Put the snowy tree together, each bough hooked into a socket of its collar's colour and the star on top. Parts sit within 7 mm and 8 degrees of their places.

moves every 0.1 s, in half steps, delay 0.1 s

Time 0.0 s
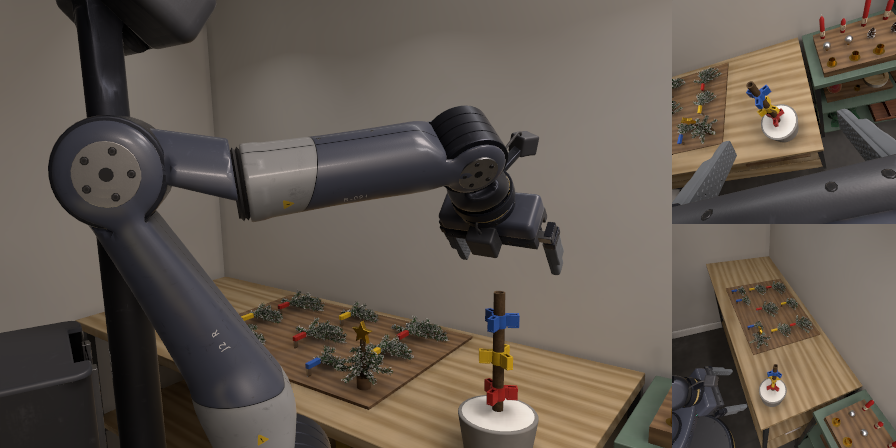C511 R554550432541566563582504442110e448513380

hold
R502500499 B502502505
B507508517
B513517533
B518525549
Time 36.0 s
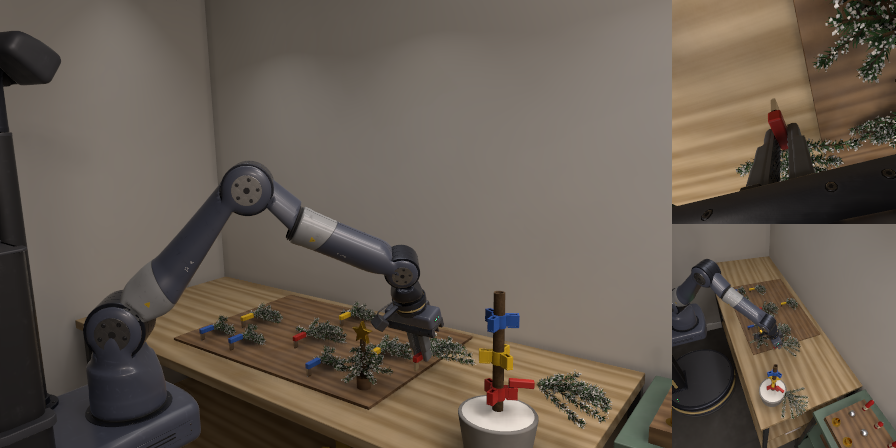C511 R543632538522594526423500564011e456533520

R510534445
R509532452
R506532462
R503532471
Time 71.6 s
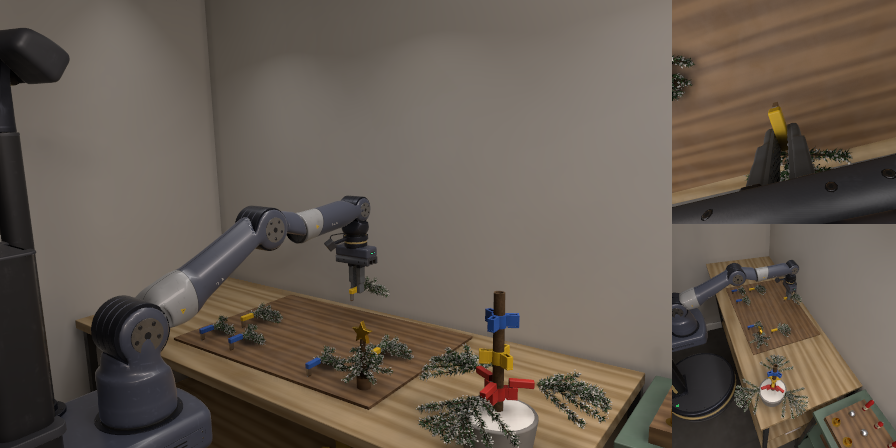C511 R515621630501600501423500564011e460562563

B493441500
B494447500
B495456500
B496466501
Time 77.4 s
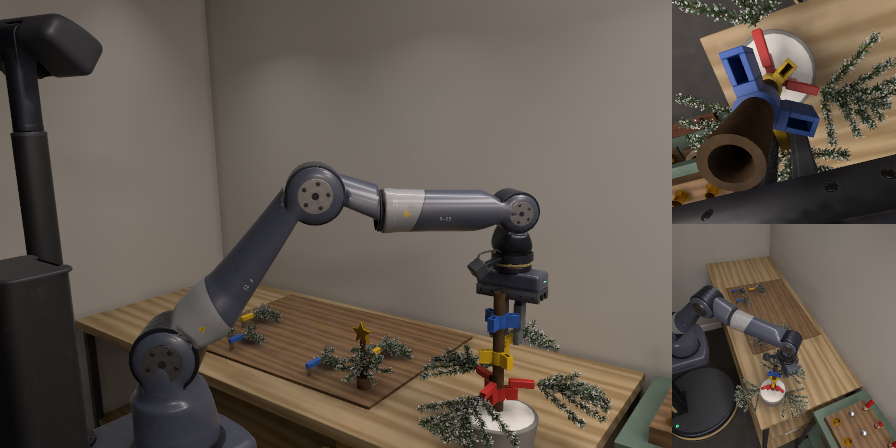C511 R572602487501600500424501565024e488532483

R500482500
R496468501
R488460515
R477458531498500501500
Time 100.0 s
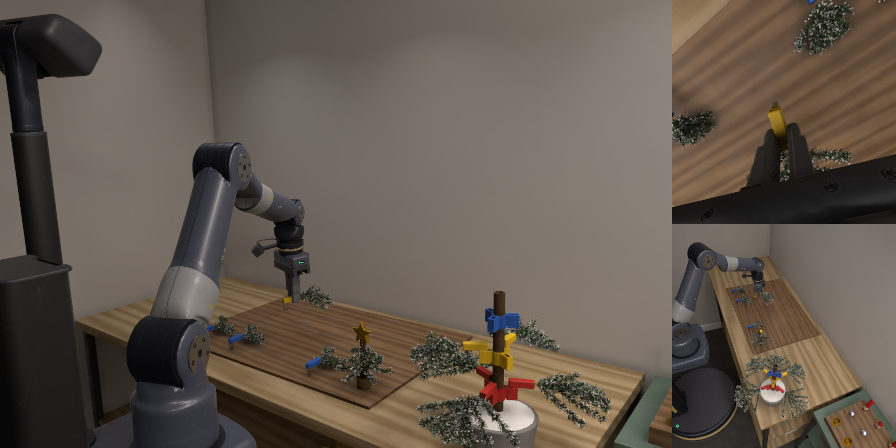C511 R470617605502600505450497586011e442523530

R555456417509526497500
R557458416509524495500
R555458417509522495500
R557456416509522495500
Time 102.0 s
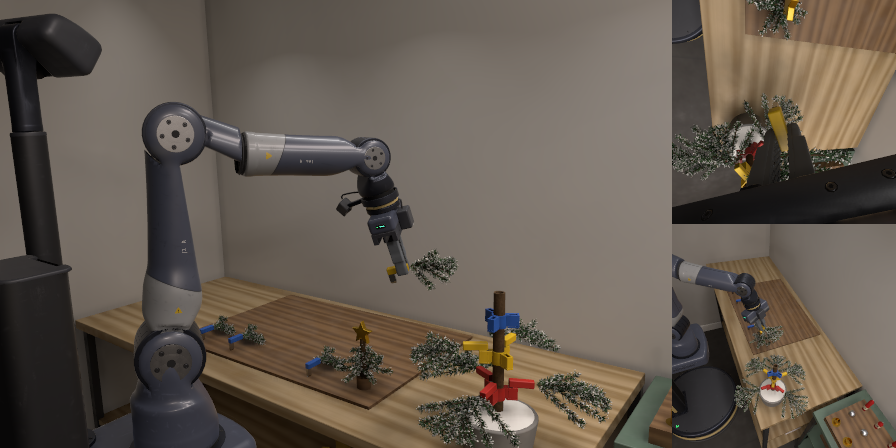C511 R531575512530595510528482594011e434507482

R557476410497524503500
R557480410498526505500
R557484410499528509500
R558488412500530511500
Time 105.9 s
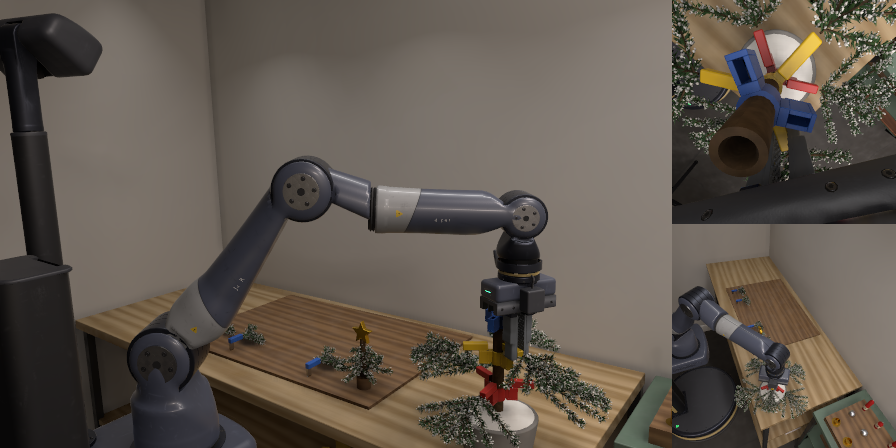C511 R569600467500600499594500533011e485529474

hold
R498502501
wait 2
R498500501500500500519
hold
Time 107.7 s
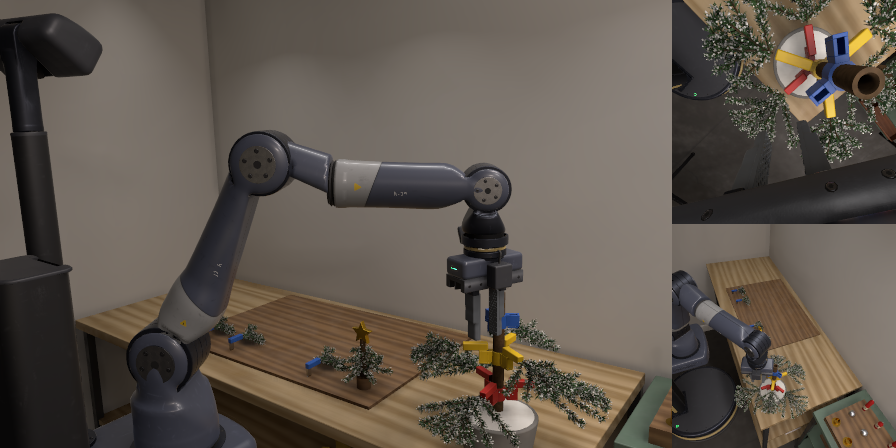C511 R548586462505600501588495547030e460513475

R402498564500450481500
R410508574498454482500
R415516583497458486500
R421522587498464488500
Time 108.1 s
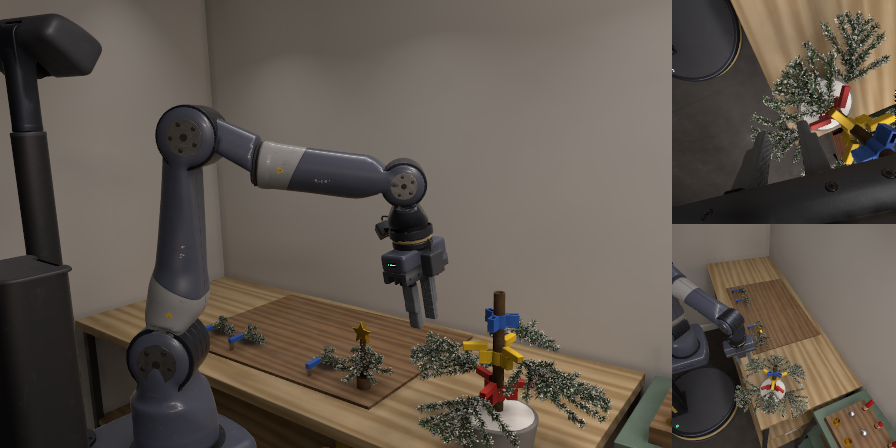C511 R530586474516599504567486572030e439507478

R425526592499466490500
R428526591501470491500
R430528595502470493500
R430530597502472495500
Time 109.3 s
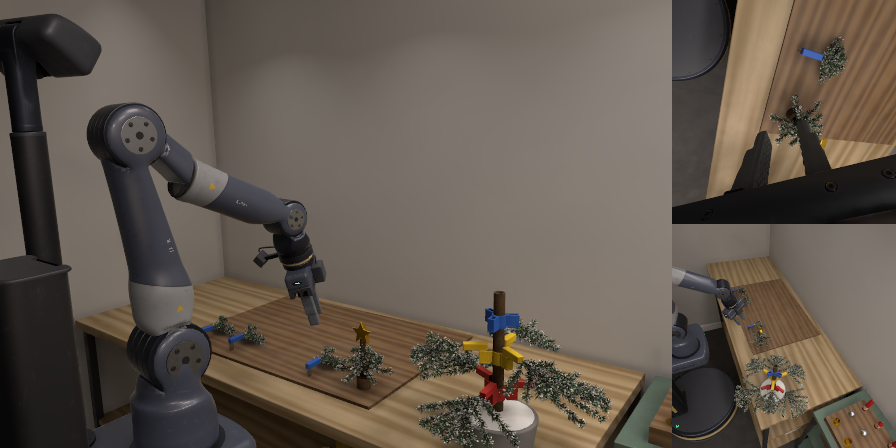C511 R482606539521595522504477597030e420506475

R432532601503476501500
R429532599503476501500
R430532595500476500500
R429532593499476498500
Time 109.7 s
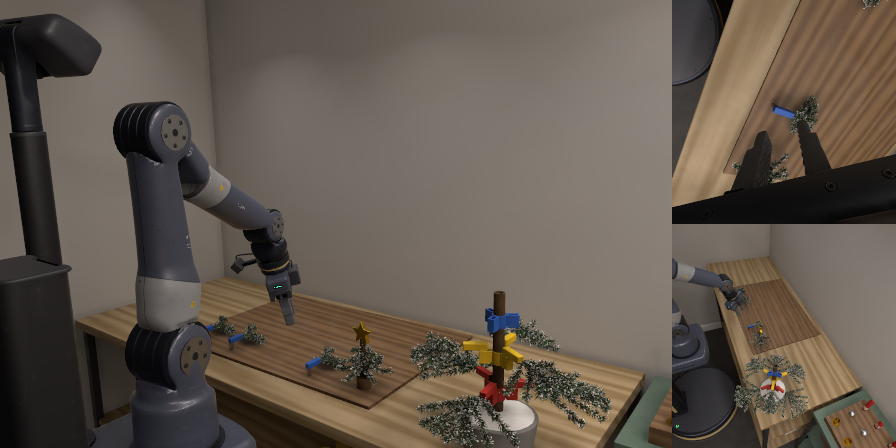C511 R468612558518595526489476596030e426506483

R428532596501476496500
R426530596500476494500
R423530593498476494500
R422528591497474492500
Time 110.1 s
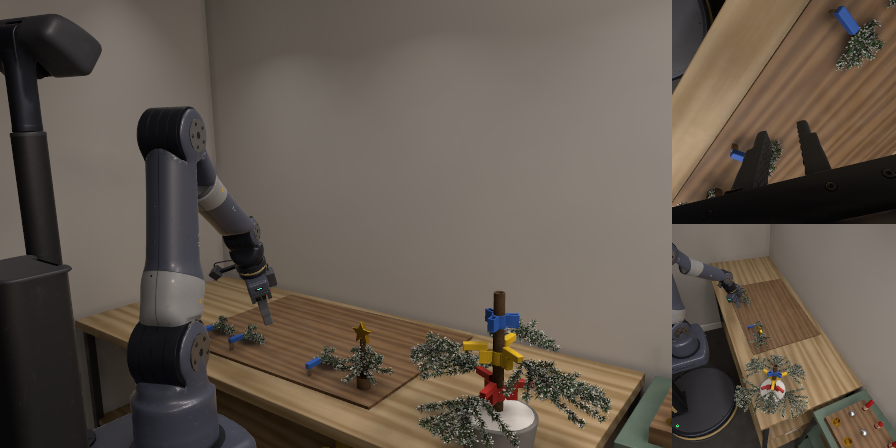C511 R453619577517595528471478593030e429508499

R421528589499474490500
R419526588498474488500
R417524584497472486500
R417524583496470482500
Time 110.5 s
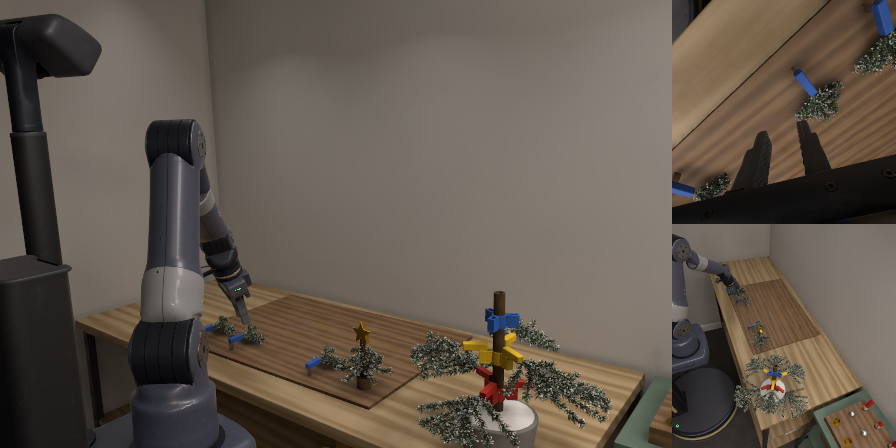C511 R435625597518594529451483586030e424514516

R417520576498470482500
R415518571498470482500
R423514559497472484500
R436510546498478488500
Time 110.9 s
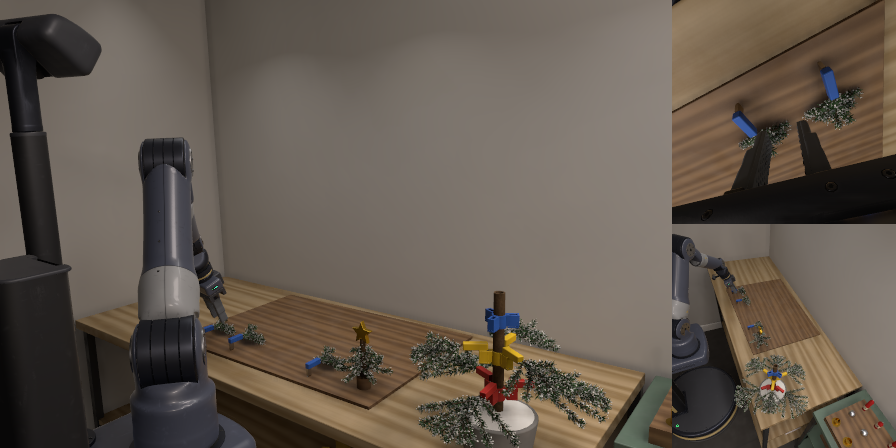C511 R416629614525592531432494573030e414522531

R452506532500484494500
R467506520501490496500
R484502510
R494500502
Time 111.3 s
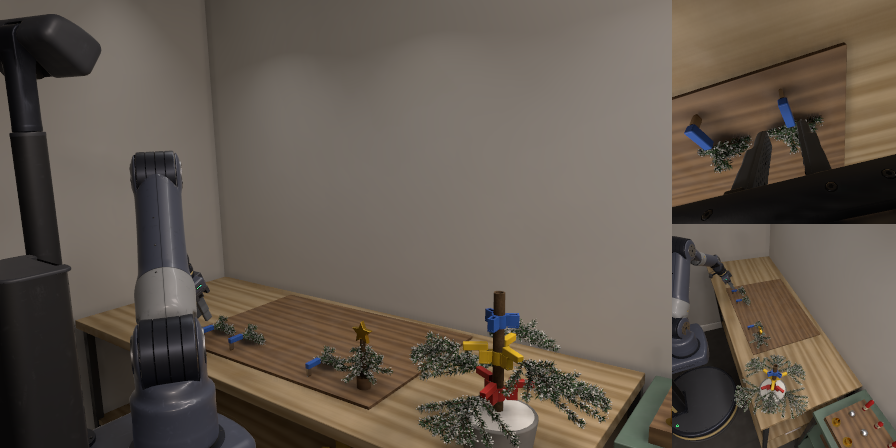C511 R405631622527591532423500564030e408528537

hold
hold
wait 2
R503498497
R505498496
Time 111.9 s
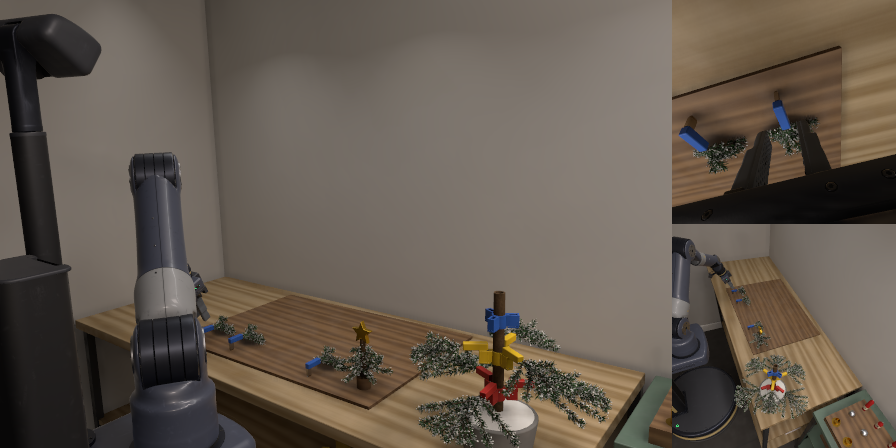C511 R404632622527591533423500563030e407529537

hold
hold
hold
R507514508
R515532518502500499500
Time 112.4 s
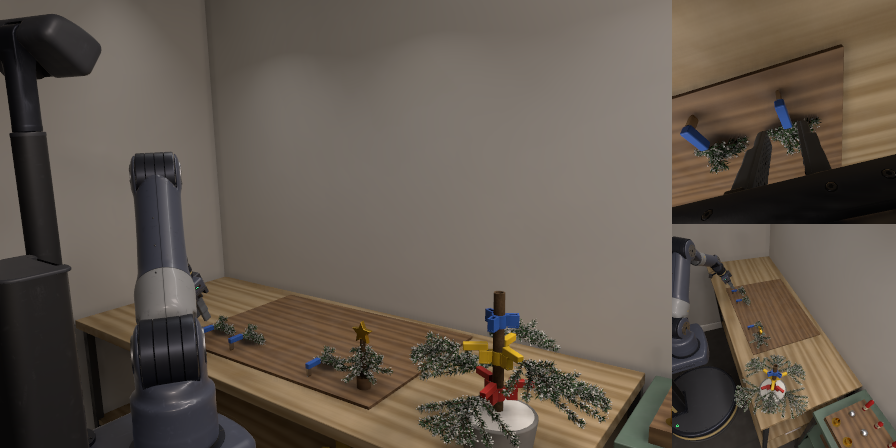C511 R405632622527591533423500563030e408528537

R515538518
R511534513502502499500
R509528507
R508524504
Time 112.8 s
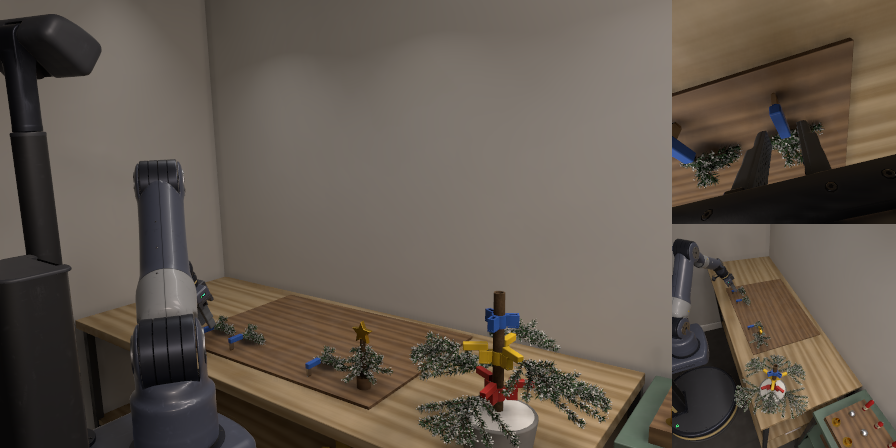C511 R407640626528590533423500564030e408534543

R503510501
hold
hold
R501498497500500500470
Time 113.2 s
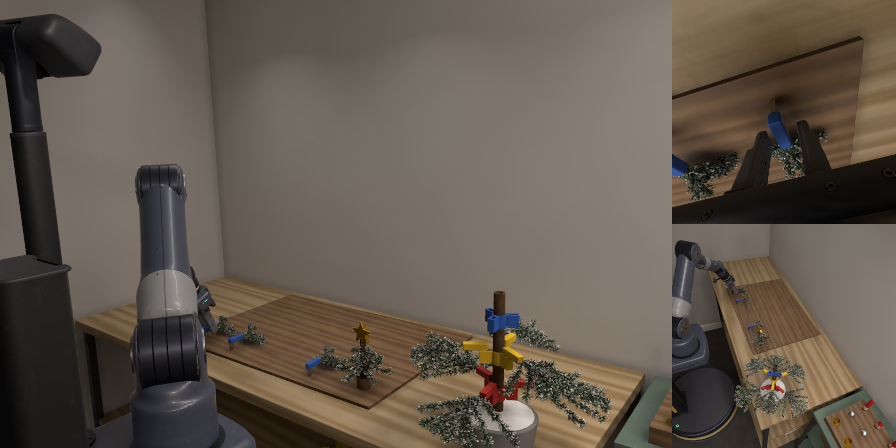C511 R408642627528590534423500564030e408535544

hold
hold
hold
hold
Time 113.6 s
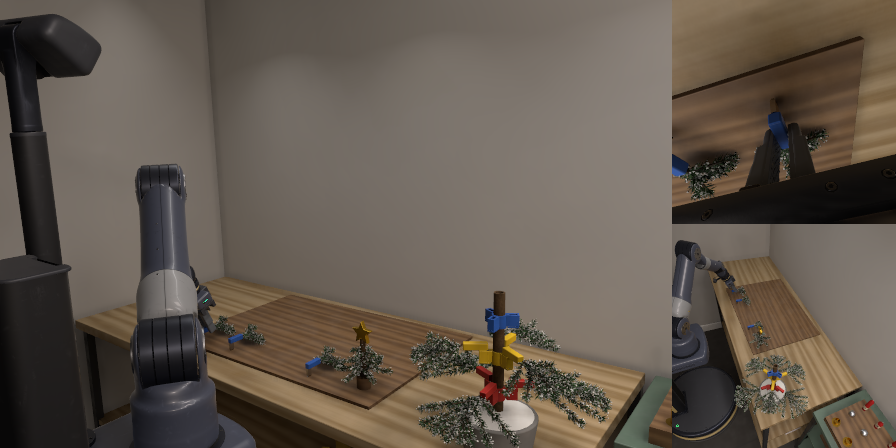C511 R408642627528590533423500564011e408535544

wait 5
R500490500
R502474499
R504454494
R511438490500498500500
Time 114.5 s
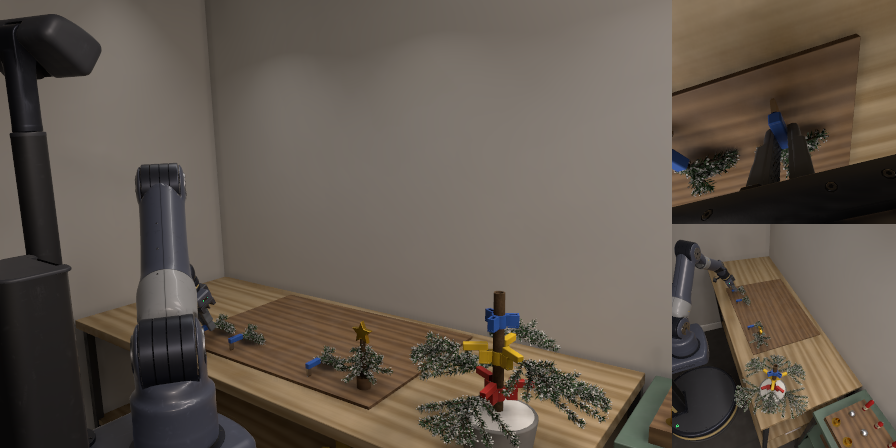C511 R408640627528590533423500564011e408534543

R516436486500496500500
R520446484500496500500
R516466486500496500500
R508484493
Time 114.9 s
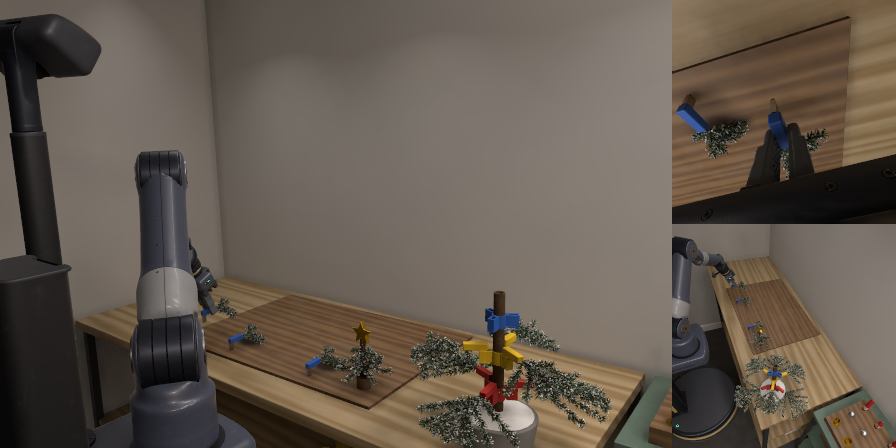C511 R411628624527590534422500562011e411527536

hold
hold
hold
R521492482
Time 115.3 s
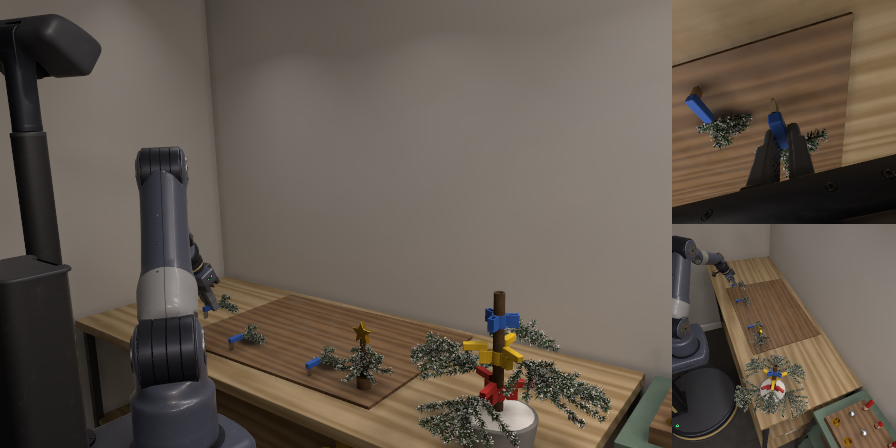C511 R412626624527590534421500562011e412526535

R542484464500498500500
R562474448501494502500
R572468440501490502500
R580466438501488502500
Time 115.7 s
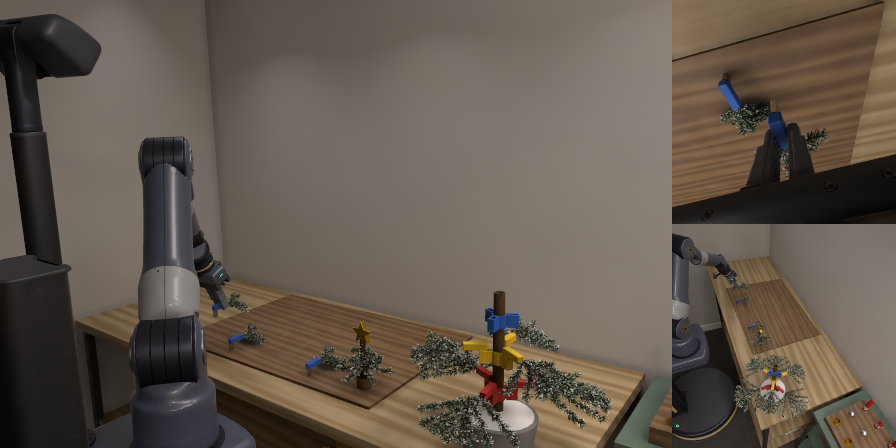C511 R424621614524590536419499558011e418518525

R582464437501486502500
R582464437499484503500
R583464435499484503500
R583466435499484503500
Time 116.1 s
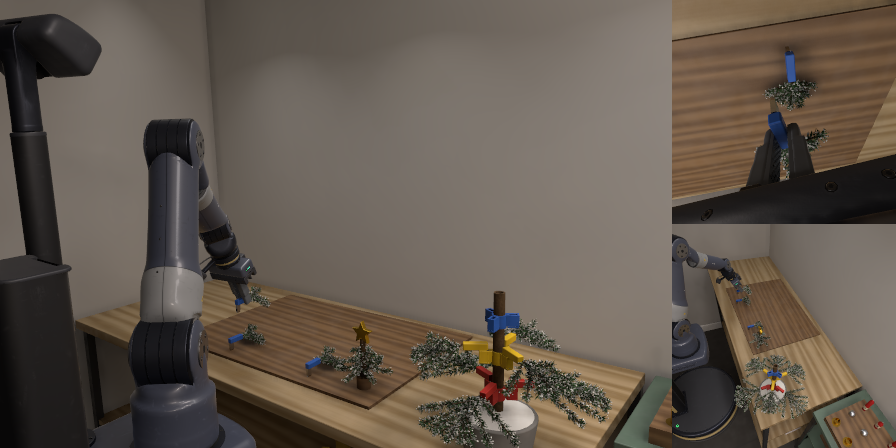C511 R439615602519590538413497549011e425513514

R582466437498484501500
R584466436497484499500
R585464436497486497500
R585466436495486493500
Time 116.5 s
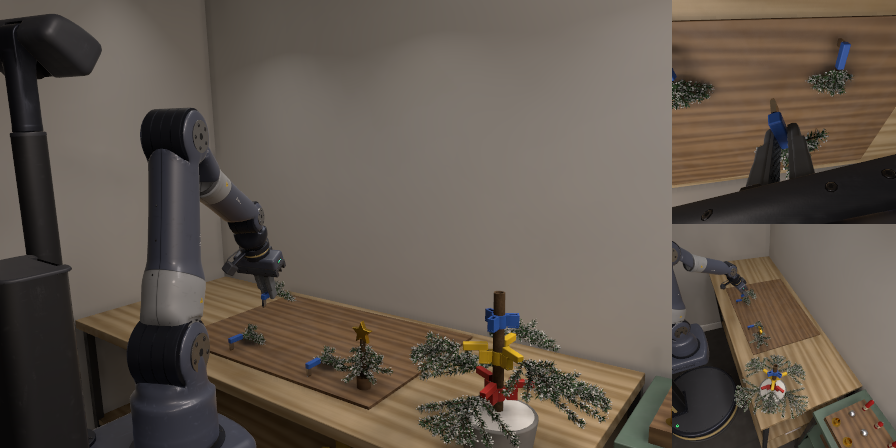C511 R457607588514591539408497539011e429508499

R584466436493486492500
R585468434492486490500
R585468434492488488500
R583470435490488489500
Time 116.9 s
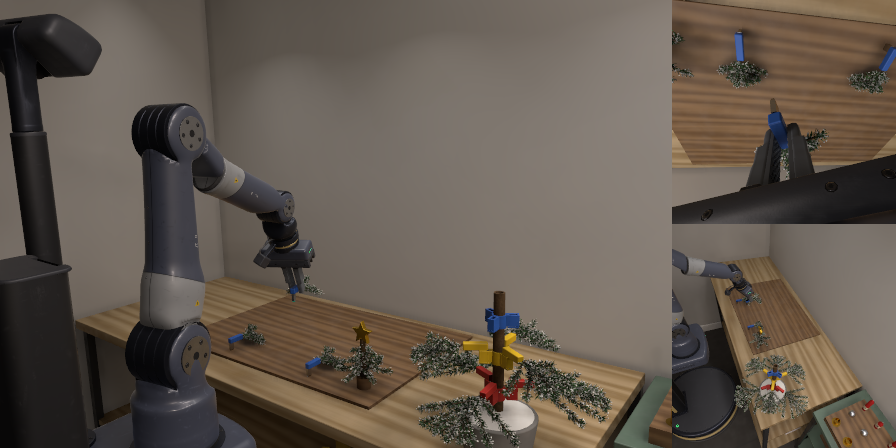C511 R478599573516592536404506528011e429506488

R585470436490488489500
R585470434492486488500
R585472429492486488500
R585472429490486491500
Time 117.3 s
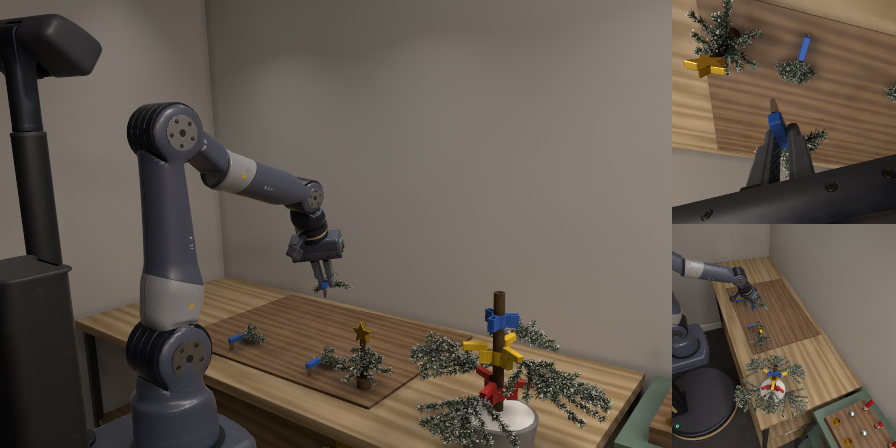C511 R494594560519592533403514519011e429506485

R583474430491486493500
R581476429494486494500
R580476427495486498500
R580478425498484501500
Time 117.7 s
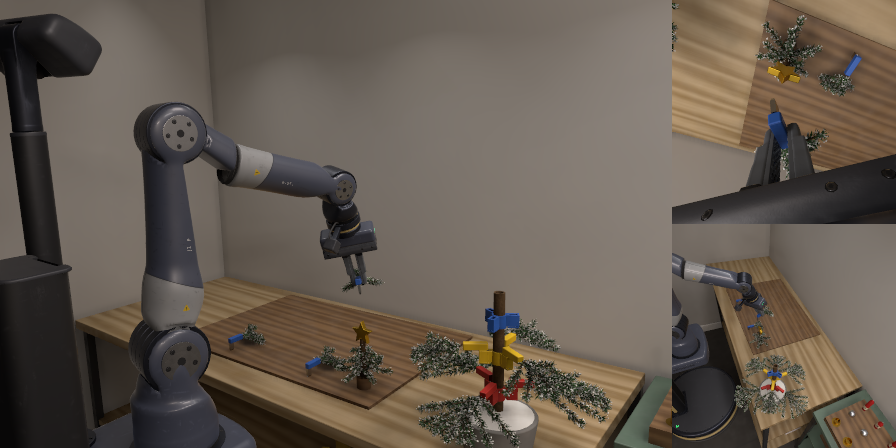C511 R511588545521593530402519508011e431506484

R578480426499482504500
R573480425503482508500
R573482423503482509500
R571482424506482511500
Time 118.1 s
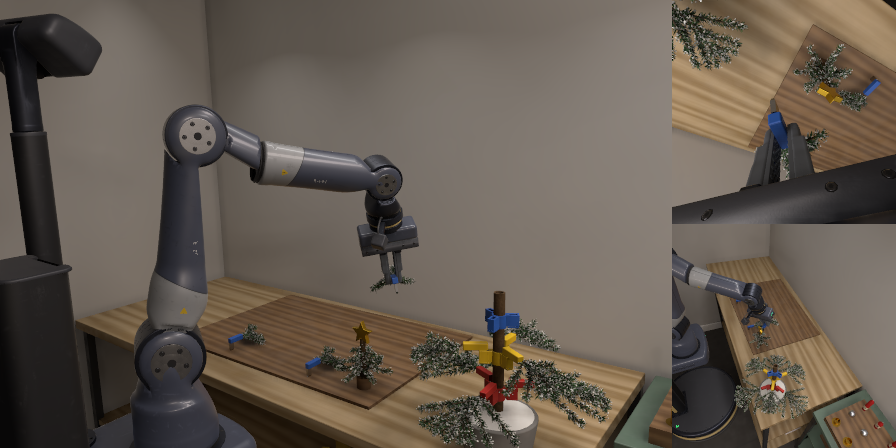C511 R528584528512594533401514495011e441508485

R569484425507482513500
R568484423507482514500
R567486421509480514500
R566488422508480512500
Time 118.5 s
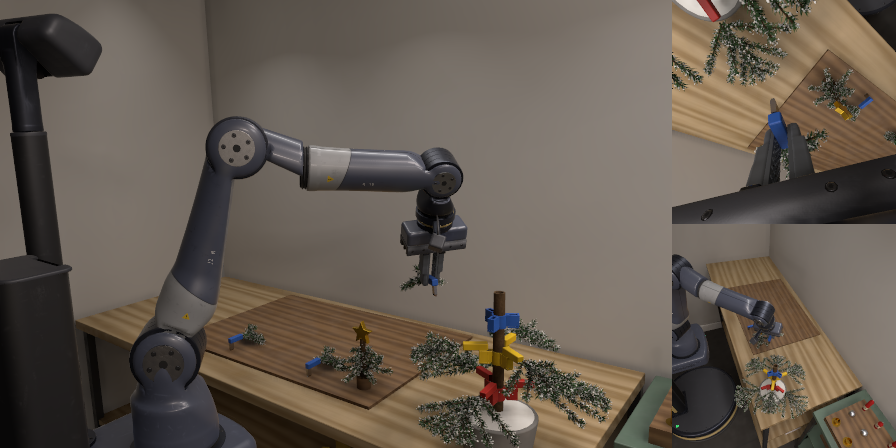C511 R543580511498592539402505482011e459513483

R562490423507482508500
R553492433504486505500
R545494442501490504500
R532496459501494502500
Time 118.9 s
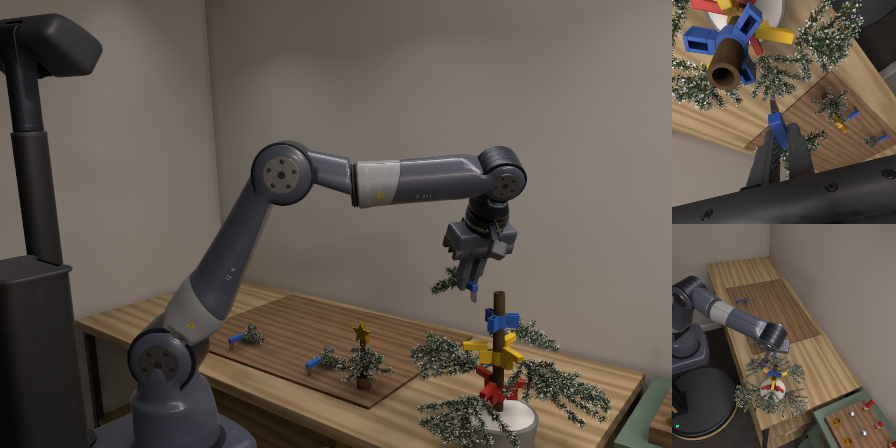C511 R556578495487590542405500470011e477523477

R520500472500496500500
R508500487
hold
hold
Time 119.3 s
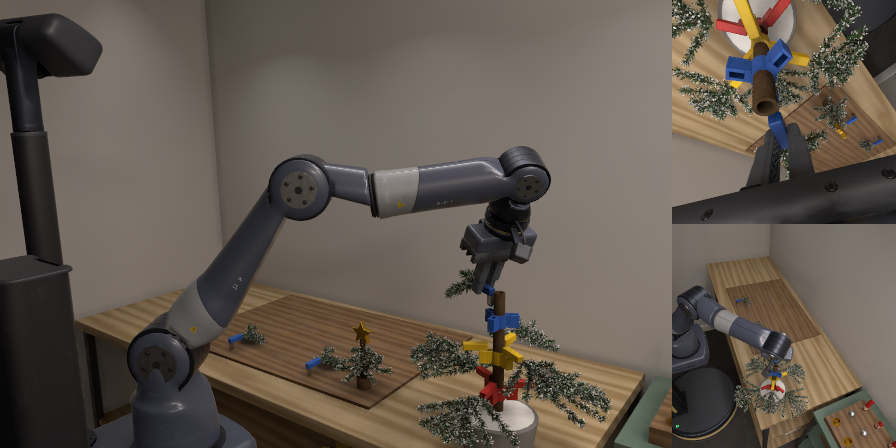C511 R560578490486590541406500467011e484529474

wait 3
R496500501
hold
hold
R498498501
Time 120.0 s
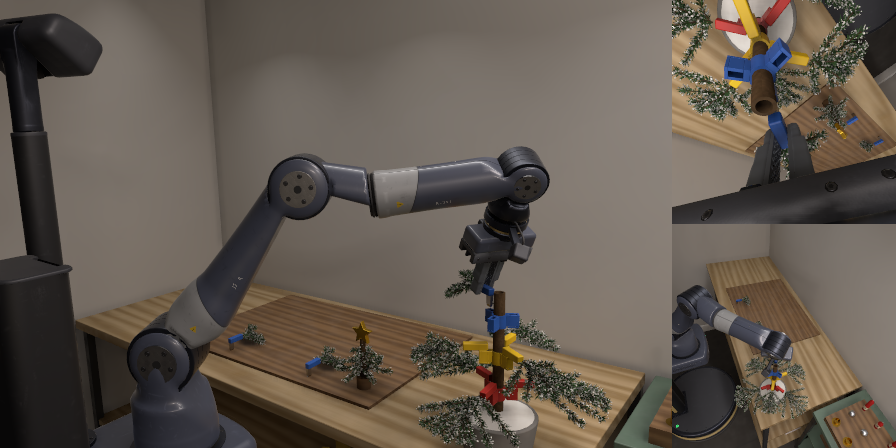C511 R560578490486590541405500467011e484528474

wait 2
R500498500499500498500
R502500499
R501502497
R499506498
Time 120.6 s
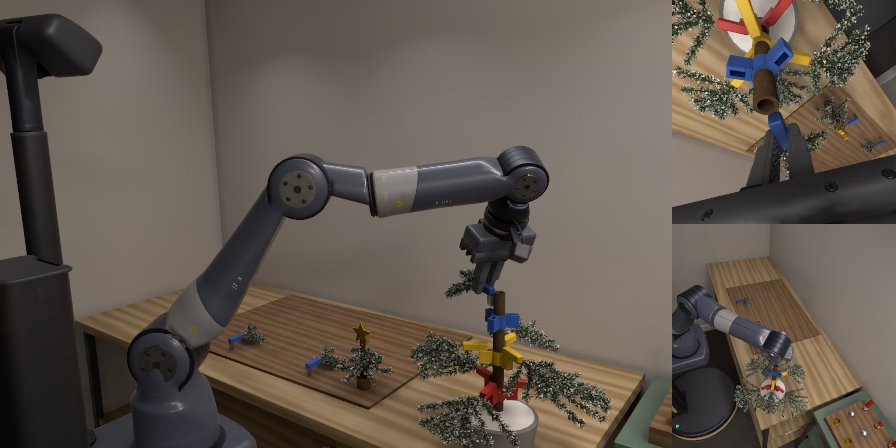C511 R560579490486590541405501467011e484528474

R497512499
R498516501
R498520501
R498522501
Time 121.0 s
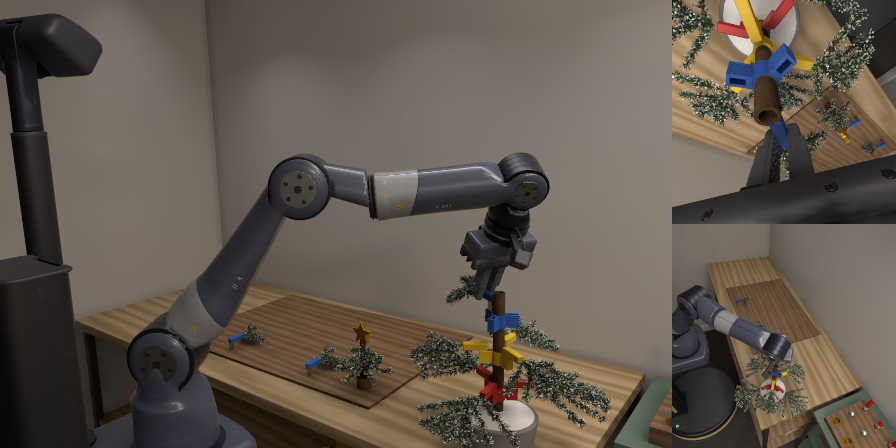C511 R560581490487590541405501467011e484528474

R498520501
R498512501502500499500
R498506501
hold
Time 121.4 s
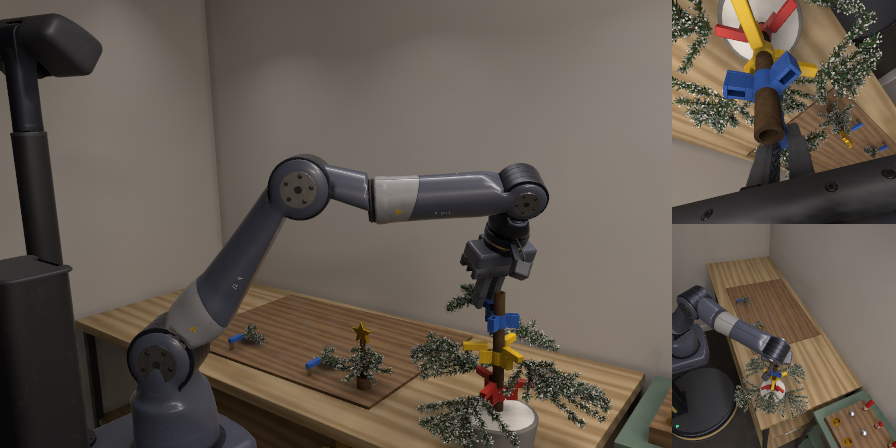C511 R560585490487590541405501467011e484529474

hold
R498500501500500500519
R498498501
hold
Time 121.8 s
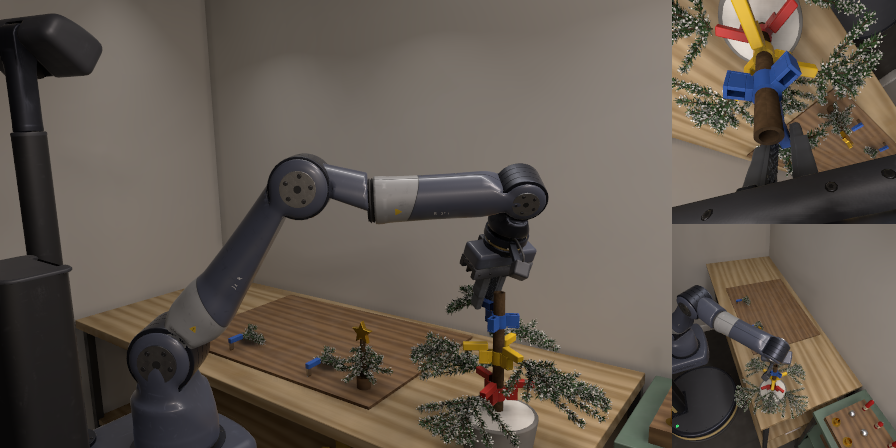C511 R560585490487590541405501467020e484528474

R498494501
R496480501
R493462505
R482450515500504500500
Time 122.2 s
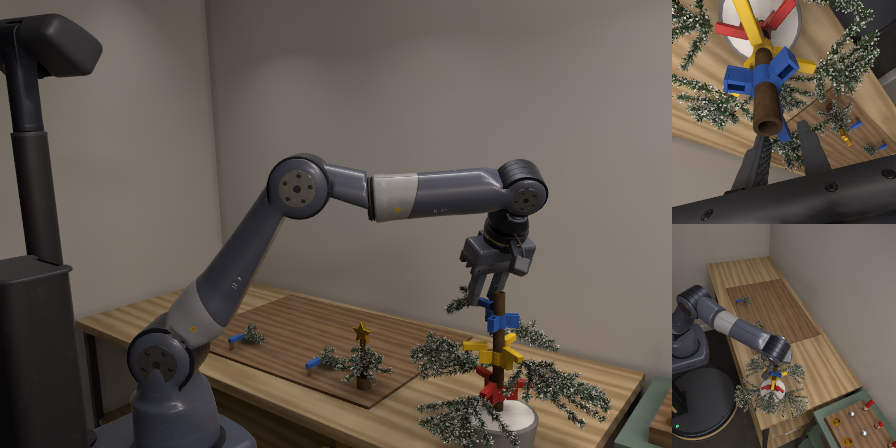C511 R560581491487590541406501467030e483528474

R465448527497508499500
R448446544494516494500
R438448554490524491500
R432458560487528488500
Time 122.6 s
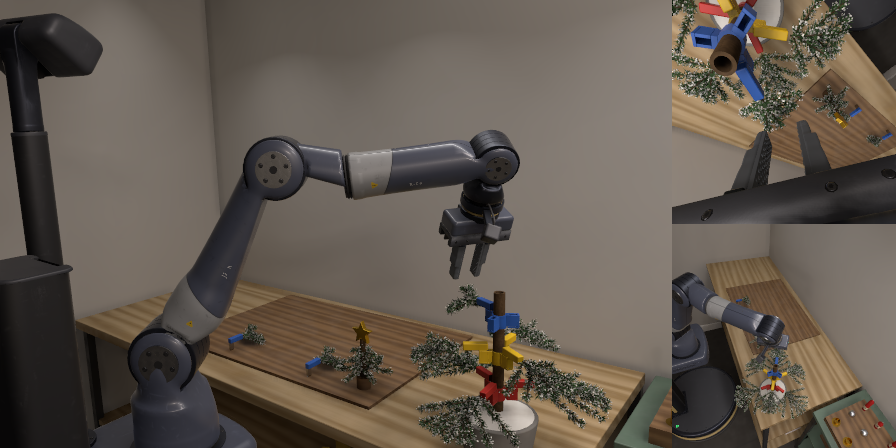C511 R552571498493592539403503476030e474521477

R430472565486528484500
R427488568488528483500
R427500568490528484500
R427512568494526489500
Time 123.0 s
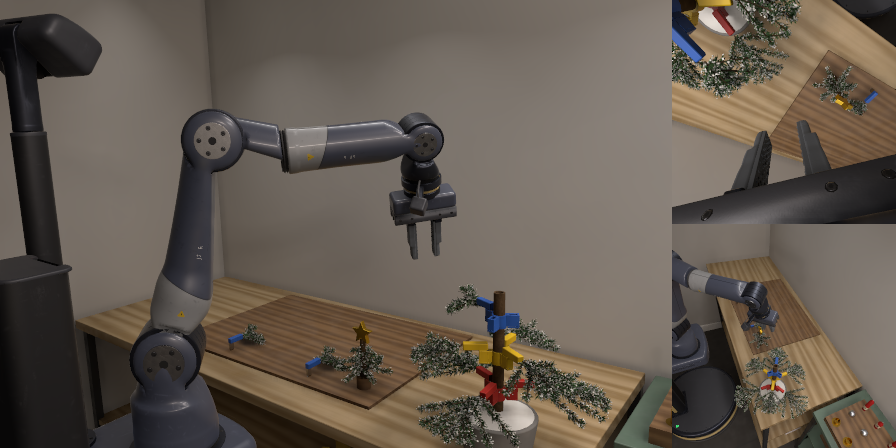C511 R537567512512595530401513497030e449510482

R425522569497522492500
R426530567501520497500
R426536567503518501500
R426542567505516502500
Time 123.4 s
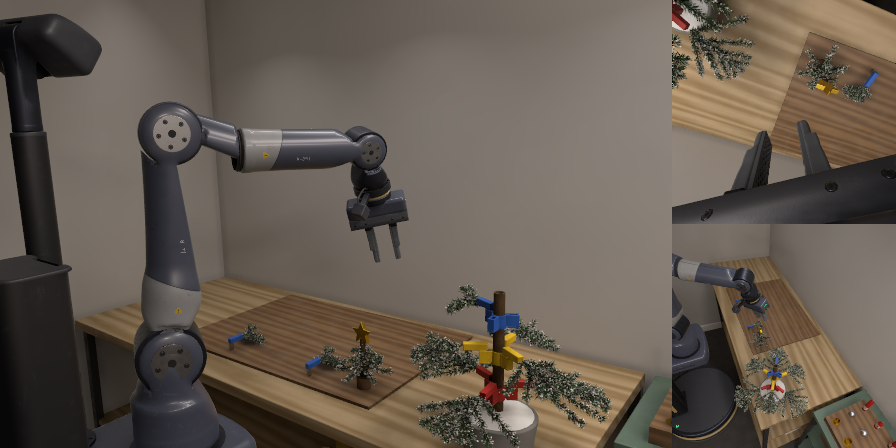C511 R521572527521594526403518513030e432506482

R428544566508516504500
R425546565508514506500
R427548562507512508500
R427550562508512510500
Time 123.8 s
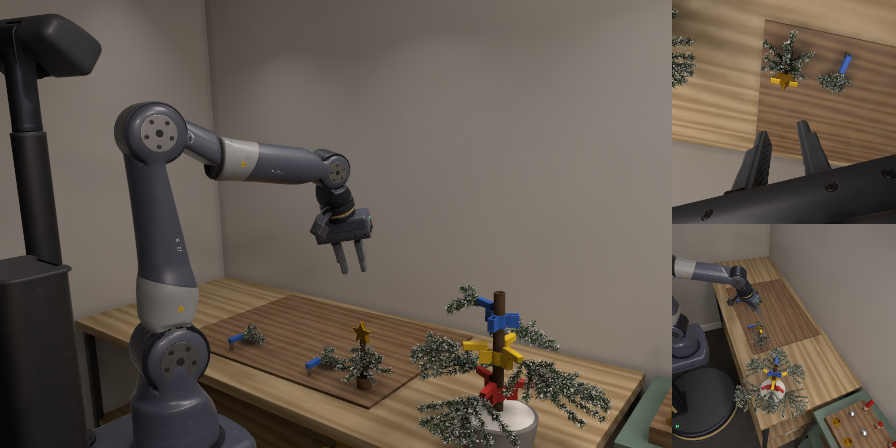C511 R503583543521594528404514526030e424506480

R427552564510514509500
R427552562509512507500
R426550560507512508500
R428550560507512508500
